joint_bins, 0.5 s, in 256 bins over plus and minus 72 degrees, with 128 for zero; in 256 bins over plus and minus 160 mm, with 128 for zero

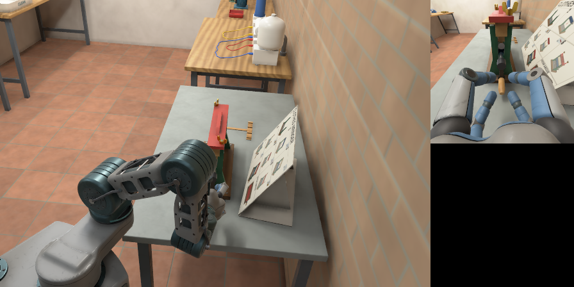R joints -12 89 51 137 -66 13 31, 550 -55 881, 81 47 -36, 14 -74 -66, 42, tips 0 -30 157, 30 0 157, 0 30 157, -30 0 157. Torso joints 570. Base. Camera -206 -577 1693, 69 47 -55, 59 -80 5

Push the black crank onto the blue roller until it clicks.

124 143 124 125 128 141 129 67 128 128 128 128 128 128 128 128 128 128 128 128 129 128 128 128
